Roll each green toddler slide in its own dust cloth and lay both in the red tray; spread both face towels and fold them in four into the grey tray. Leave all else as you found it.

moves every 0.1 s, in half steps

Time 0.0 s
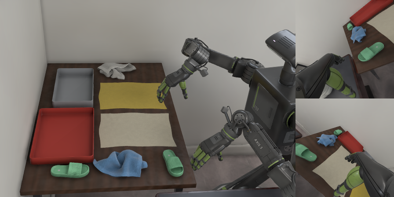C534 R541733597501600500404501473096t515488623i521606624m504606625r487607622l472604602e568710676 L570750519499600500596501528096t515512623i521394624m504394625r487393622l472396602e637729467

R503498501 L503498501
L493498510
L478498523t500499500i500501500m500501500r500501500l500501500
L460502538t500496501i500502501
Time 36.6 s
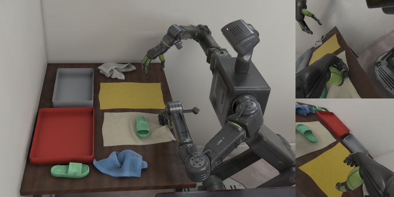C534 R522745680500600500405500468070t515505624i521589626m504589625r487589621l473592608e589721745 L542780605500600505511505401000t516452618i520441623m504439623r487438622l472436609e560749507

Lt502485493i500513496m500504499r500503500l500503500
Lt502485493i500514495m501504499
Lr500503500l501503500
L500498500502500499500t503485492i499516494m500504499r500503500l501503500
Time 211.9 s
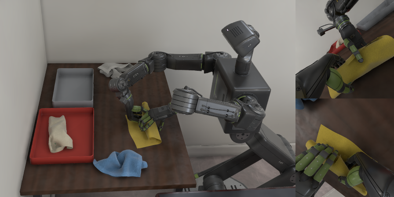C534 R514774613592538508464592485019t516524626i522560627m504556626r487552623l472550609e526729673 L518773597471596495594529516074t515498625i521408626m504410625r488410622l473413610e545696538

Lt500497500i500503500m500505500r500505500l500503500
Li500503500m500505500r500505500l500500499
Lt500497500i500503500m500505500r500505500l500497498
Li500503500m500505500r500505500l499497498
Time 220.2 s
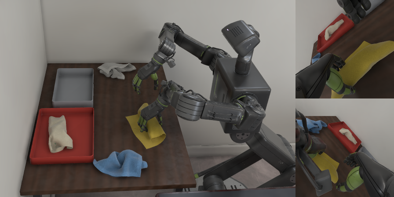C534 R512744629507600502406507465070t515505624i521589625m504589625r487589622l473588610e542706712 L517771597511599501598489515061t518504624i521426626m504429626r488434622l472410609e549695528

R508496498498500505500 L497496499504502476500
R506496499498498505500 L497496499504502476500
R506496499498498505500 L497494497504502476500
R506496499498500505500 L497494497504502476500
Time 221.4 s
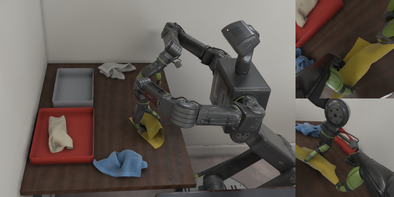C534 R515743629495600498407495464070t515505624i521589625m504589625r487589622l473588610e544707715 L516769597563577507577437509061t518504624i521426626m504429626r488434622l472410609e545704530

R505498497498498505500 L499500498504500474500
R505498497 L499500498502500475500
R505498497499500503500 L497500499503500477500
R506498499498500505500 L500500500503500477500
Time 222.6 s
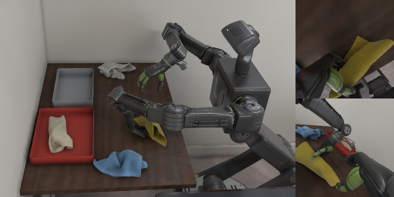C534 R517743628485599494408484464070t515505624i521589625m504589625r487589622l473588610e545708717 L516769597594531510531405504061t518503624i521426626m504429626r488434622l472410609e538720545

R504498498499500503500 L502500499502502486500
hold
L502498499501500497500
hold
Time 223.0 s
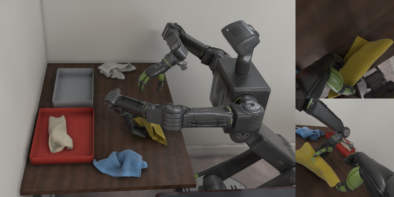C534 R517743628484598494408483464070t515505624i521589625m504589625r487589622l473588610e545708717 L516769597596524510524403503061t518503624i521426626m504429626r488434622l472410609e538723549

hold
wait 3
L503498497
Le499494503
L501498497
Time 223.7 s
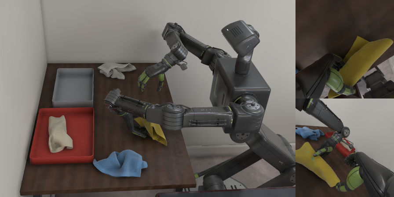C534 R517743628484598494408483464070t515505624i521589625m504589625r487589622l473588610e545708717 L516769597597524510524403503061t518503624i521426626m504429626r488434622l472410609e538722549

hold
hold
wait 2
R504500489499502503500i500501500r500501500l500504499
R503504479498504505500t500499500i500502500m500501500r500502500l499505498
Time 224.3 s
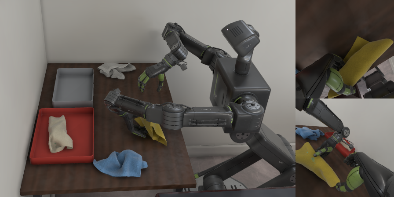C534 R517743628484598494408482464070t515505624i521589625m504589625r487589622l473588610e544708716 L516769597597524510524403503061t518503624i521426626m504429626r488434622l472410609e538722549

R505510467497506508500
R504516461496508511500t500498500i500502500m500502500r500502500l499504499
R505522463496508511500
R503522468496508511500
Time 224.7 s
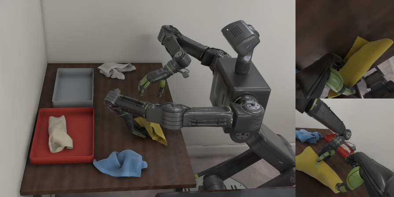C534 R517746621477597492408476469073t515503624i521591625m504591625r487592622l472592608e538708707 L516769597597524510524403503061t518503624i521426626m504429626r488434622l472410609e538722549

R503524472497508512500t500499500
R502528475498508510500
R502532479497508508500
R499538483497506508500t500501500i500499500m500499500r500499500l501499500
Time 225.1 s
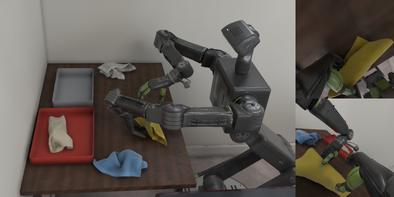C534 R516752615469595492408468476074t515502624i521591625m504591625r487592622l472593608e533712698 L516769597597524510524403503061t518503624i521426626m504429626r488434622l472410609e538722549

R498538486499506507500t500506500i499497500m500498500
R498536490499506507500t500503500m500497500r500497500l500497501
R497532493t500505500i500497500l500498501
R497528497t500502500i500496500m500496500r500496500l500496501
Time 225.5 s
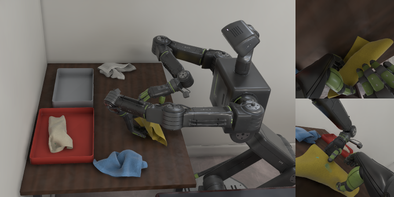C534 R515761613464593492409463480068t515506624i521588625m504589625r487590622l472591608e530717694 L516769596597524510524403503061t518503624i521426626m504429626r488434622l472410609e538722549

R495524498t500505500i500498500m500499500r500497500
R493520499t500502500i500497500m500497500r500496500l500497500
R495514498t500504500i500497500m500499500
R497510499t500499500i500499500m500500501
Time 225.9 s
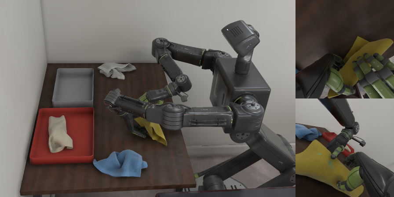C534 R514766613464593492409463480061t515510624i521585625m504586625r487586622l473587609e530720694 L516769597597524510524403503061t518503624i521426626m504429626r488434622l472410609e538722549

Rt500499500m500499500
hold
hold
Rt500505500i500495500m500495500r500495500l500494500
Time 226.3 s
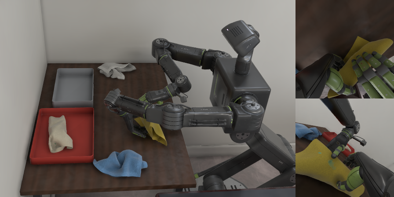C534 R513767613464593492409463480061t515509624i521585625m504585625r487585622l472587609e530721694 L516769597597524510524403503061t518503624i521426626m504429626r488434622l472410609e538722549

hold
Ri500495500m500495500r500495500l500494500
Rt500504500i500495500m500495500r500495500l500494500
Rt500504500i500495500m500495500r500495500l500494500
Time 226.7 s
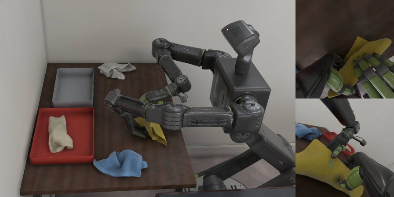C534 R513767613464593492409463480048t515515625i521577625m504578625r487578622l472577609e530721694 L516769597597524510524403503061t518503624i521426626m504429626r488434622l472410609e538722549

Rt500504500i500495500m500495500r500495500l500494500
Rt500504500i500495500m500495500r500495500l500494500
Rt500504500i500495500m500495500r500495500l500495500
Rt500504500i500495500m500495500r500495500l500495500
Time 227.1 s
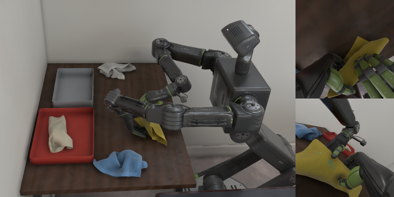C534 R513767613464593492409463480037t515520625i521571625m504571625r487571622l472570609e530721694 L516769597597524510524403503061t518503624i521426626m504429626r488434622l472410609e538722549

Rt500505500i500495500m500495500r500495500l500495500
Rt500505500i500495500m500495500r500495500l500495500
Rt500505500i500495500m500495500r500495500l500495500
Rt499505500i500495500m500495500r500495500l500495500
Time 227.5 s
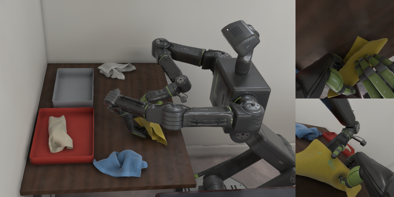C534 R513767613464593492409463480026t516525625i521566626m504566625r487566622l472565609e530721694 L516769597597524510524403503061t518503624i521426626m504429626r488434622l472410609e538722549

Rt499505500i500494500m500495500r500495500l500495500
Rt500506500i500494500m500495500r500495500l500495500
Rt500506500i500493500m500495500r500494500l500495500 L502498499
Rt500505499i500492499m500494499r500494500l500495500
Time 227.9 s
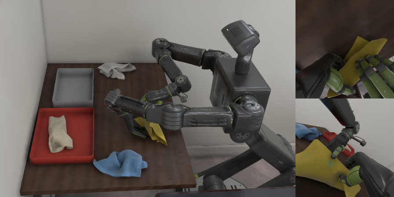C534 R513767613464593492409463480020t515527626i521562627m504561626r487560623l472557609e530720694 L516769596597524510524403503061t518503624i521426626m504429626r488434622l472410609e538722549

Rt500503499i500496499m500493499r500493499l501495500 Lr500503499
Rm500493499r501492499l501495500
Rm500493499r501493499l500495500
Rm500492499r501493499l500496500
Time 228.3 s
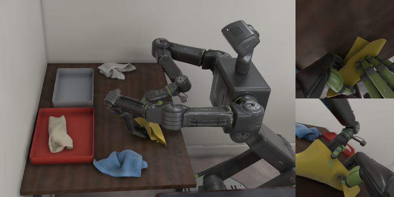C534 R513767613464593492409463480020t516524626i521560626m504558627r487555623l472552609e530720694 L516769596597524510524403503061t519503624i521426626m504429626r488434622l472410609e538722549

Rt499508498i500497499m500497498r500496499l500499500
Rt499515497i500494498m501496497r500496499l500502500
Rt500522495i500491497m501494497
Rt501526493i499489496m501493497r501494498
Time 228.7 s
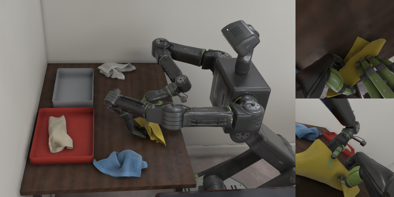C534 R513767613464593492409463480020t516523626i521559626m504557626r487554623l472552609e530720694 L516769596597524510524403503061t519503624i520426626m504429626r487434622l472410609e538722549

hold
hold
Rr501495498
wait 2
L504496500i500507499m500504499r500500499
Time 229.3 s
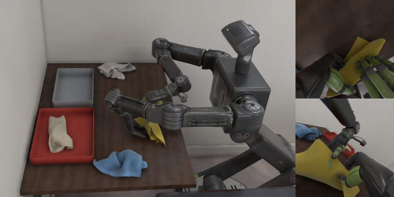C534 R513767613464593492409463480020t516524626i520559626m504557626r487554623l472552609e530720694 L516769596596524510524403503061t519503624i520426626m504429626r487434622l472410609e538722549

L504492500t496487501i500499500m500496500r500494500
L504490500t496490501i501490500m500487500r500487501
L504490500t496494500i501488499m500484499r500483500l500499500
L504490498t497498500i501488499m501485499r500485500l500498499
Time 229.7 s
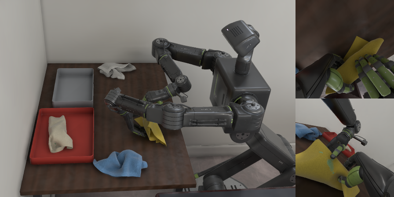C534 R514767613464593492409463480020t517524626i520559626m504557626r487553623l472552609e530721694 L516768597596524510524403503062t517496625i521418626m504420626r487425623l472410609e538721548

Rt500523494i500490497 L504490498t499502500i500491500r500486499l500497499
Rt499518496i500492498m500495498 L504490498t500504500m500495500r500490499l500495498
Rt498516497i500493498m500496498r501497499 L502492499t500505500i500496500m500496500r500492499l500493497
L499492498498500505500t500504500i500497500r500495500
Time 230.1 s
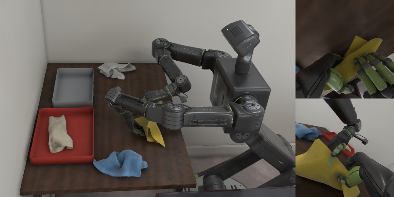C534 R513767613464593492409463480020t518524626i520560626m504557626r487552623l472552609e530721694 L517766597596524510524403503077t515499625i521407625m504407625r487407621l473407608e538720548

Rm500495498l500499500 L495492498499500512500t500506500i500495500m500495500r500495500l499494498
Ri500492498 L487492495499500516500t500504500l499495498
L480492494499500516500t500505500i500495500m500495500r500495500l499494497
Rt498517496 L478492495499500518500
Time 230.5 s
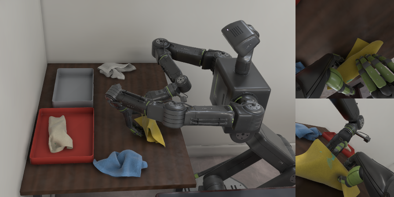C534 R513767613464593492409463480020t518523626i521560626m504556626r488552623l472552609e530721694 L514765596594533510532405504088t515505625i521402625m504402625r487402621l472402605e538717547

L477490493498500519500
L480486489497500523500m500499500
L484482485497500528500i500501500l500498499
L486476480497500528500e514460467
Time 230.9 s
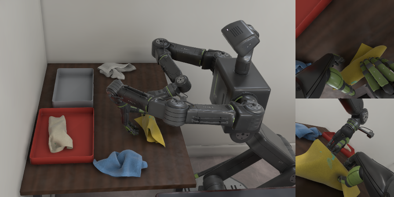C534 R513767613464593492409463480020t518524626i521560626m504556626r488552623l472551609e530721694 L508763594586550509550413505093t515507624i521399625m504399625r487399622l472401605e539712543

L488472475497500528500
L495472474496498530500
L502472475496498530500i500499500
L506474475497500528500
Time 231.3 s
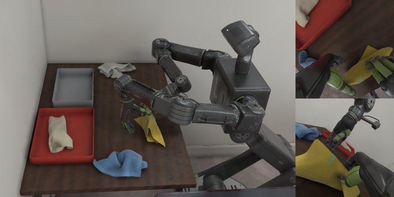C534 R513767613464593492409463480020t517524626i521560626m504556626r488552623l472551609e530721694 L506758588573568508567426508093t515507625i521399625m504399625r487399622l472400604e544704534

L507476477497500528500t500501500i500499500m500499500r500499500
L508478479495500528500
L510478478496500530500t500501500i500499500m500499500r500499500l500499499
L512478477498500529500m500499500
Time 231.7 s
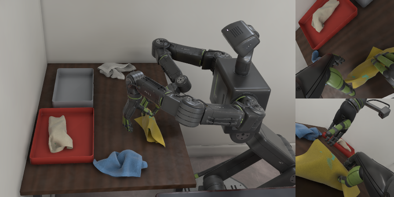C534 R513767613464593492409463480020t517524626i521560626m504556626r488552623l472551609e530721694 L506754583556582506582443509095t515508624i521398625m504398625r487398622l472400605e550698524

L513478476497500528500t500501500m500499500r500499500l500498499
L514478478497500528500m500499500e534474464
L516478477497500528500t500501500i500499500m500499500r500499500
L518478476495500528500m500499500
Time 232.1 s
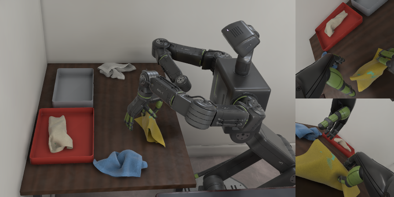C534 R513767612464593492409463480020t517524626i521560626m504556626r488552623l472551609e530721694 L508750578537593504592463510096t515509624i521397625m504397625r487397622l472398604e558692515

L520480476495500528500t500501500m500499500r500499500l500499499
L522480477495500528500m500499500
L523482478497500528500t500501500i500499500m500499500r500499500
L521486484498500521500
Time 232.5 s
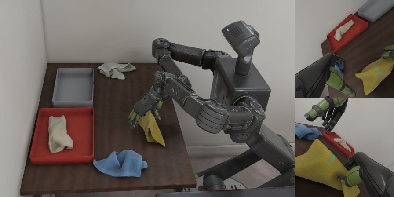C534 R513767612464593492409463480020t517524626i521560626m504556626r488552623l472551609e530721694 L512746573516599502598484511096t515510624i521397625m504396625r487396622l473400605e566690507

L517488488499500516500
L510494493i500499500
hold
hold
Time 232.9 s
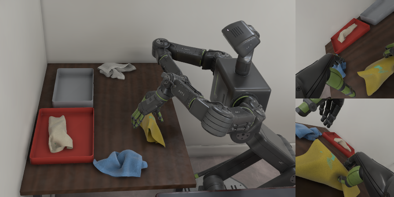C534 R513767612464593492409463480020t517524626i521560626m504556626r488552623l472551609e530721694 L514745571508600501599491511096t515510624i521397625m504396625r487395622l473400605e569690504

hold
hold
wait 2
L502496504
hold
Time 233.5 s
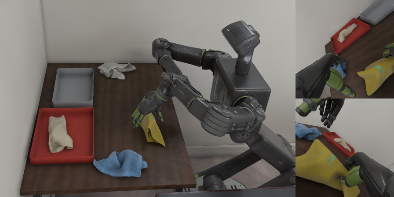C534 R513767612464593492409463480020t517524626i521560627m504556626r488552623l472551609e530721694 L514745571509600501599491511096t515510624i521397625m504396625r487395622l473400605e569690504

hold
hold
R500498500500500496500
R498498501500500491500
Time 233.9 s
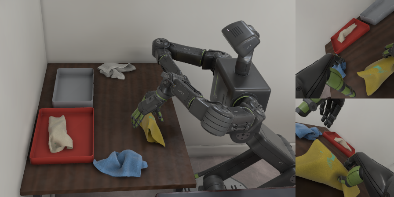C534 R513767612465593492409464480020t517524626i521560627m504556626r488552623l472551609e530721694 L514745571509600501599491511096t515510624i521397625m504396625r487395622l473400605e569690504

R496498502501500484500
R496498500502500479500
R496498500503500479500
R494498501503500479500
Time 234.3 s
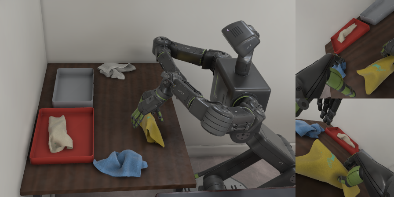C534 R512767612480598494404480479020t517524626i521560627m504556626r488552623l472551609e531719696 L514745571509600501599491511096t515510624i521397625m504396625r487395622l473400605e569690504

R494498501503500477500
R496498500503500477500
R496500500503500477500
R496500500501500478500
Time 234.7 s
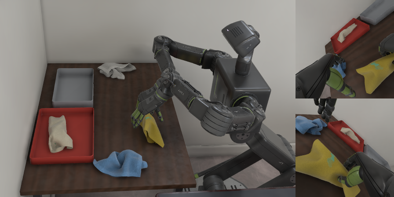C534 R512768612498600496402497479020t517524626i521560627m504556626r488552623l472551609e531718696 L514745571509600501599491511096t515510624i521397625m504396625r487395622l473400605e569690504

R494500501501500478500
R496500500503500479500m500495498
R496502500503500479500
R496502500503500477500
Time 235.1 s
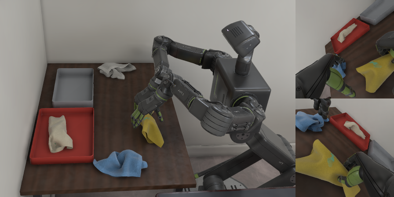C534 R511768612513599498403512479020t517524626i521560627m503556626r488552623l472551609e531718696 L514745571509600501599491511096t515510624i521397625m504396625r487395622l473400605e569690504

R496502500503500477500
R494502501503500477500e497498493
R494502501502500479500
R496502500502500479500
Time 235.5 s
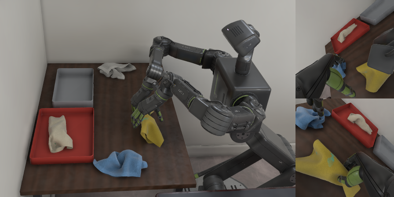C534 R510769612532595499407531480020t517524626i521560627m503556626r488552623l472551609e530718694 L514745571509600501599491511096t515510624i521397625m504396625r487395622l473400605e569689504

R496502500503500477500 L503500501
R496502500503500477500
R496504500503500479500
R496504500503500479500
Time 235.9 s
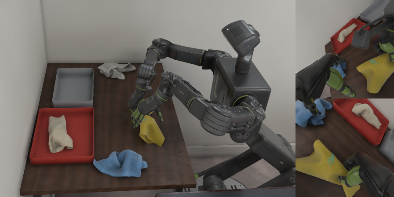C534 R509770612548588502414547481020t517524626i521560627m503556626r488552623l472551609e529719691 L514745571509600501599491511096t515510624i521397625m504396625r487395622l473400605e569690504

R496502500503500477500
R496504500503500477500
R496504500502500479500
R496504502502500479500
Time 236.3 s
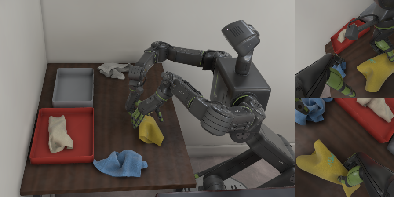C534 R508771612562578503423561482020t517524626i521560627m503556626r488552623l472551609e528721686 L514745571509600501599491511096t515510624i521397625m504396625r487395622l473400605e569690504

R496504502503500477500
R496506500503500477500
R496506500503500477500
R496506500502500479500
